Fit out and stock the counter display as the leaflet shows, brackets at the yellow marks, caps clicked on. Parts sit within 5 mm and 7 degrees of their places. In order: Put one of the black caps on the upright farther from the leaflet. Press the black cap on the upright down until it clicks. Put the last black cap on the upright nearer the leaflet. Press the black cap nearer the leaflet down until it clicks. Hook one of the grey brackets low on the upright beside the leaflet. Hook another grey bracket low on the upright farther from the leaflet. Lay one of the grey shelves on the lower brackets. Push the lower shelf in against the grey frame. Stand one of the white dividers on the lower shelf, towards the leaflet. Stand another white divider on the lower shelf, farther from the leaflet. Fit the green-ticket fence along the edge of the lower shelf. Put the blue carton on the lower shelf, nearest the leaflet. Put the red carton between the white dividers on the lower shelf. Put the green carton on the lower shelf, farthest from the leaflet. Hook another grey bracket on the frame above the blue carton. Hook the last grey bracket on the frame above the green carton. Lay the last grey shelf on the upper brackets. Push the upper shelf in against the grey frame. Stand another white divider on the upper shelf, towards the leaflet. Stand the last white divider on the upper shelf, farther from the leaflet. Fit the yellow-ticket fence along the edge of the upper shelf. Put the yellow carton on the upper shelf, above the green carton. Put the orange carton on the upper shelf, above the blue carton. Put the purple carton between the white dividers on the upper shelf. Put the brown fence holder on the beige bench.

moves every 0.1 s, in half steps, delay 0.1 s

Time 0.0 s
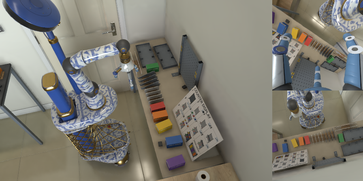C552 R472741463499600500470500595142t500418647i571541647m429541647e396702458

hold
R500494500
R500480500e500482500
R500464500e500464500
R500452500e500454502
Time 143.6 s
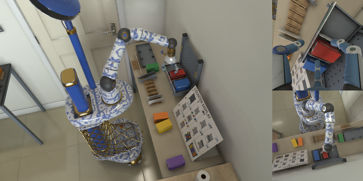C552 R545795529501600500598499519081t500451647i542524647m458524647e466709530

R411514566500502502500e430486513
R423528575e444500519
R437540581e461514529
R450552587e473526538
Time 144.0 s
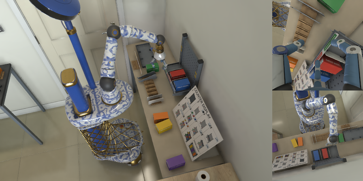C552 R527798543501600500598499518082t500451647i542524647m458524647e451705533

R458558587e481534542
R462558589502502502500e485540542
R462558589
R462560589
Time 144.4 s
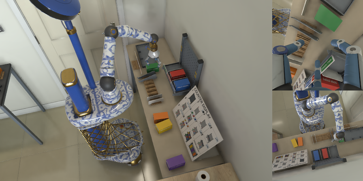C552 R517809561500600499598500517082t500451647i542524647m458524647e446712541

R465560579
R471564565
R483560542
R492548518e500532520
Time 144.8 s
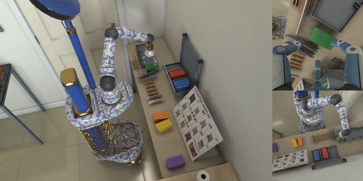C552 R510822577500600499599500517082t500451647i542524647m458524647e444722549

R500530504
hold
R500502498
hold
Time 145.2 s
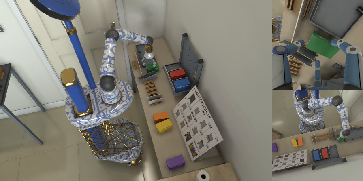C552 R510829580500600500599500517082t500451647i542524647m458524647e444726552

R500500500
R502508500
R502524498
R502534498
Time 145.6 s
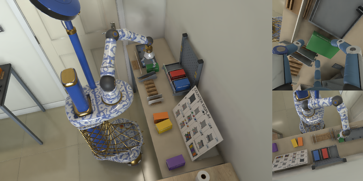C552 R510830580500600500599500517082t500451647i542524647m458524647e444726552

R502534498
R500532498
R500528498
R500520500
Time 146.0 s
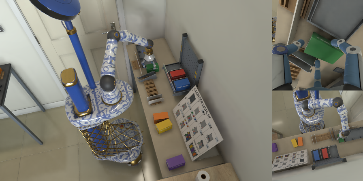C552 R510837579500600500599500517082t500451647i542524647m458524647e446730553

hold
hold
hold
hold
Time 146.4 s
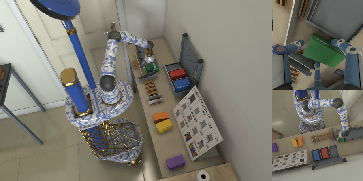C552 R510839580500600500599500517082t500451647i542524647m458524647e447731554

Rt500503500i498499500m503499500
Rt500505500i496498500m504498500
Rt500505500m504498500
Rt500505500i496497500m504497500
Rt500505500i496497500m504497500
Rt500505500i496497500m504497500
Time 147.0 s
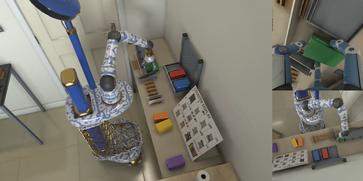C552 R510839580500600500599500517072t500456647i539522647m462522647e447731554

Rt500505500i496498500m504498500
Rt500505500i495498500m505498500
Rt500501500i499500500m505498500
Rt500503499i496498499m504498499
Rt500507498i491495498m509495498
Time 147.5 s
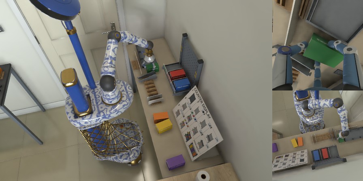C552 R510839580500600500599500517062t500462647i535520647m466519647e447731554

Rt500512497i485491496m514492496
Ri485491496m514492496
Ri485492496
Rm514493496
Ri486494496
R500496500
R500482500
R500464500
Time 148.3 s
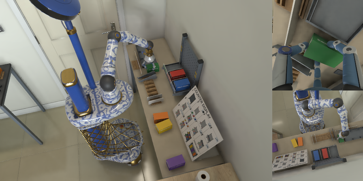C552 R510838580500600500599500517058t500465646i534519646m467518646e447730554

R500442498
R502424498e484466482
R512410492e488462478
R522406484e498460474
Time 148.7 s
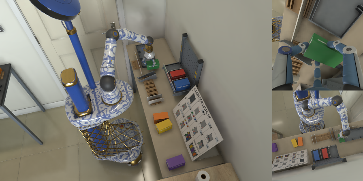C552 R510826579500600500599500517058t500465646i534519646m467518646e445725551

R534404473e507460472
R539408467500498500500
R543408465
R543410463i485494496m515494496
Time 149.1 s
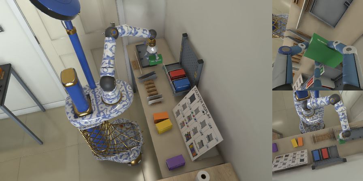C552 R517806574500600501598500518058t500465646i534519646m467518646e445717545

R547414461498498500500
R551420457
R561440449e538492481
R571462439e548502485
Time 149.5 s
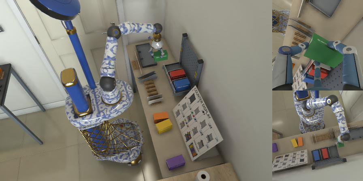C552 R527789565500600500598500519058t500465646i533519646m467518646e451711539

R577490435500498500500e556510489
R577510435
R571524449
R565528465
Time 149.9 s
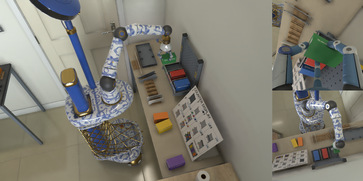C552 R543788552499600500598500520058t500465646i533519646m467518646e462712536

R548526485
R530522497
R514512504i485495496m516495496
hold
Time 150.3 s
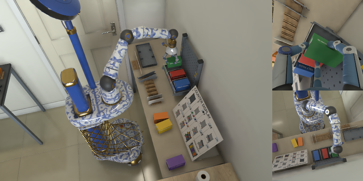C552 R552793549500600500598500520058t500465646i533519646m467518646e472718535

hold
hold
hold
R494512498500500498500
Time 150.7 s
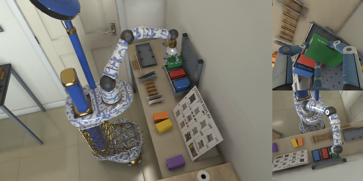C552 R552794549500600500598500520058t500465646i533519646m467519647e473718536

R490526496
R490536496502500498500
R496538498
R498536500
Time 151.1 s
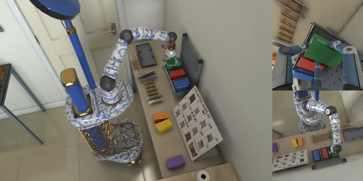C552 R551799549501600501598499520058t500466646i533519646m467519647e471718536

R498532500e502516512
R500522500
R500518500t500505499i488496497m512496497
Rt500502499i496499499m504499499
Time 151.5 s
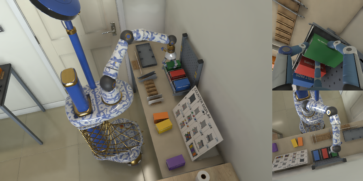C552 R551805549501600501598499520058t500465646i533519646m467519647e472721538

Rt500499500i501500500m499500500
Rt500499500i501501500m499501500
Rt500498500i501501500m499501500
Rt500497500i501501500m499501500
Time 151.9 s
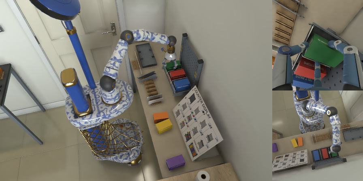C552 R550806549501600501598499520062t500464646i536520646m465520647e472721538

R500500500t500493500i504503500m496503500
Rt500493500i505503500m496503500
Ri503502500m497502500
Ri500499500m499500500
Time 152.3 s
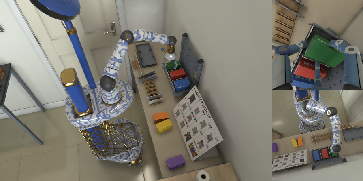C552 R551806549501600501598498520072t500457646i539523646m462522647e472721538

R500496500i499499500
R500480500
R498464500500498500500t500502501i498499500m502498500
R490452502500492498500t500508501i493496500m507496500
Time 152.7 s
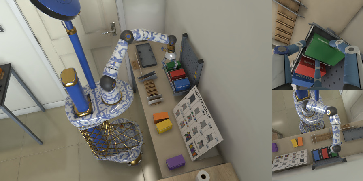C552 R550804549501600501598499520073t500456646i539522647m462522647e472721538

R480448506500486498500t500512500i490494500m511494500
R466460511498476496500t500512500i490494500m511494500
R458476517498468494500t500513500i489494500m511494500
R452486519498464492500t500512500i489494500m511494500
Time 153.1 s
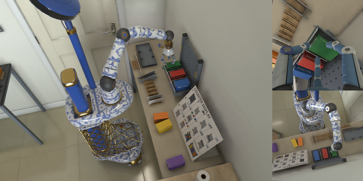C552 R545795551504600501594496533049t500469647i529517647m472516647e466715536

R452490517500464492500t500513500i489494500m511494500e450470493
R452498513498464494500t500506500i490494500m507496500
R454506509496464494500t500505500i495497500m505497500
R456514505496464492500t500501499i499499499m502499499
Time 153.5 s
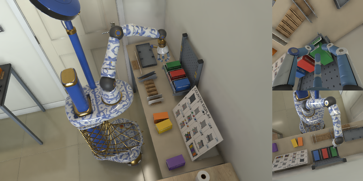C552 R536794554509600502582492556023t500482647i517510647m483510647e456708534

R458520503496464492500t500506498i496498497m506496497
R460528501494464492500t500501500i498499500m502499500
R462534497494464494500t500503499i495498499m504497499
R464536495494464494500t500505498i492495497m507496497
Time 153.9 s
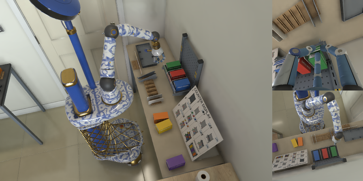C552 R527799554514599501564490576015t500485646i514508646m487508646e449703531

R464536495494464492500t500498501i500500501m499501501
R464538495494466492500
R462538493494466492500
R464536493494464492500e482494496
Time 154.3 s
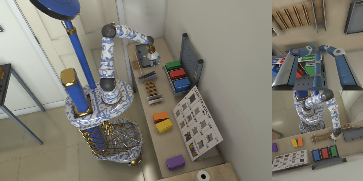C552 R520807553519598502542490590014t500484647i513507646m487508646e445701528

R464536495494464492500i501501500e484496498
R464538495494466492500e490496496
R464538495494466492500
R464536493494464492500
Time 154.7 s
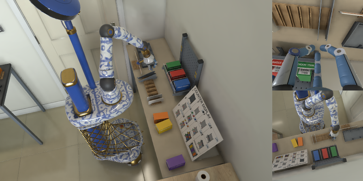C552 R512815552524597503517493598017t500483647i514508646m486508647e442699527

R464538495494464492500
R464538493494464492500
R464540493494466492500
R468548495494472494500
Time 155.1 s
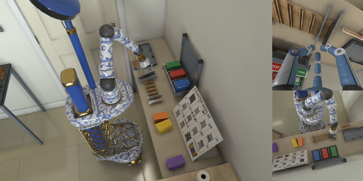C552 R505823551529596506490497599017t500483647i514508646m486508647e442699526

R476554496496478496500
R488550498498488498500
R496536498
R498520498
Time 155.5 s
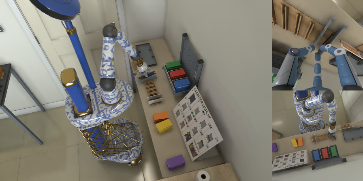C552 R501833550531595507477500597017t500483647i514508646m486508647e446702529

hold
hold
hold
R502512500
R502526498500500502500
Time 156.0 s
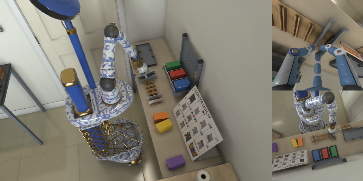C552 R501835550531595507478500597017t500483647i514508646m486508647e448703530

R502532498
R500530498
R500526498
R500520500
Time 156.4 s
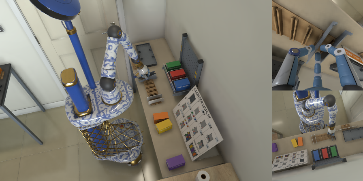C552 R501841550530595507478500597017t500483647i514508646m486508647e454706533

R500512500
hold
hold
Rt500503500i498499500m503498500
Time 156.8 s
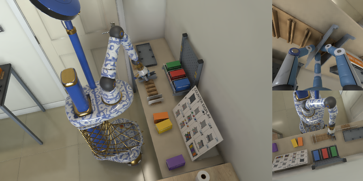C552 R501844550530595507478500597017t500483647i514508646m486508647e456708534

Rt500506500i496497500m505497500
hold
Rt500506500i496497500m505497500
Rt500506500i496498500m505497500
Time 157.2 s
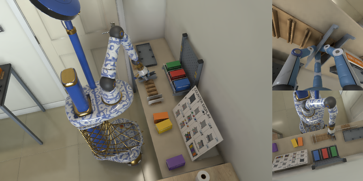C552 R501844550530595507478500597008t500488647i511506647m490506647e456708534

Rt500501499i498499500m505496499
Rt500507496i493495496m508494495
Rt500519488i479487484m521486483
Rt500529480i469481472m530481471
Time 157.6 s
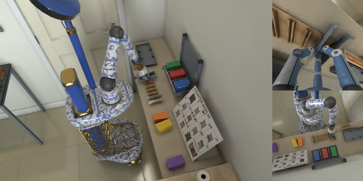C552 R501844550530595507478500597000t500490647i507505646m495504646e456708534

Rt500531477i468481468m532480467
R500496500m531480468
R500480500t500529479m532480467
R500460498
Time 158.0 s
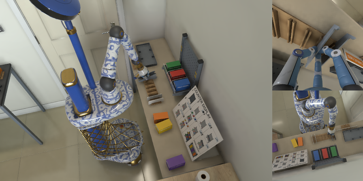C552 R501843550530595507478500597000t500492646i505505645m496504645e456708534

R504440490
R508428480498500502500
R515420458498500504500
R523416440498500506500
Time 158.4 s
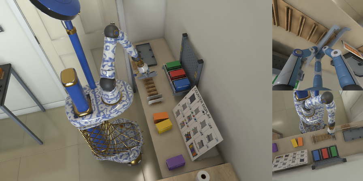C552 R503828545529596507477500597000t500492646i505504645m496504645e448698523

R529412427498502506500
R529414425498502506500e477460416
R531416425496502506500
R537418425496500508500
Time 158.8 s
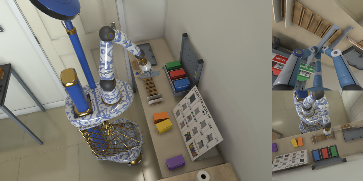C552 R507813532524597507478499598000t500492646i505504645m496504645e445690509

R545420427496502506500
R553424427496502506500
R559428429496502506500
R567434431496502508500
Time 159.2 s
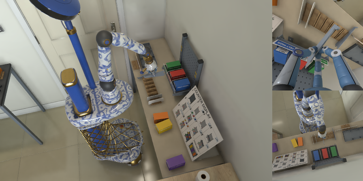C552 R516797517519598505478499598000t500492646i505504645m496504645e444686492

R575440433496502508500
R581446435498500506500
R585452436498500506500
R589456438496502506500e565528553
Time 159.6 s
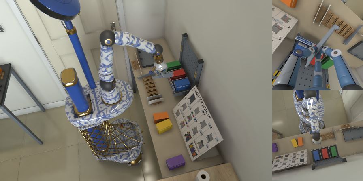C552 R531784503513599504479499598000t500492646i505504645m496504645e449687494

R591458440496502506500e577534547
R589458444498500506500e583538533
R587464452498500504500
R581474469498500502500
